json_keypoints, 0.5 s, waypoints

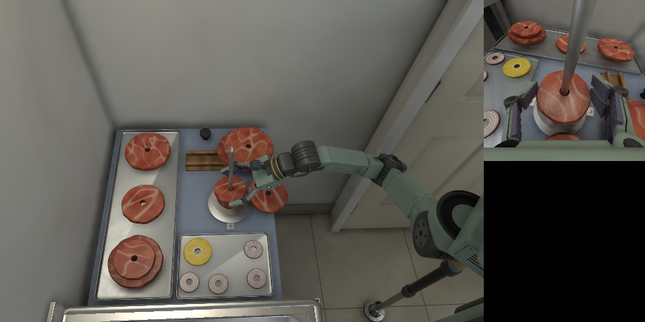R 741 179 106, 55 61 -57, 78 -61 10, 90. Base. Camera 388 591 1089, 33 -43 -84, -75 -66 4
{"arm": {"points": [674.8, 105.6, 174.4, 697.6, 213.1, 101.2, 783.9, 145.6, 111.8]}, "base": [0.0, 0.0, 0.000]}

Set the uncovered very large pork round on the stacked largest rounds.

{"arm": {"points": [674.8, 106.0, 174.3, 691.9, 217.7, 100.1, 789.7, 141.1, 112.1]}, "base": [-0.1, -0.2, 0.000]}
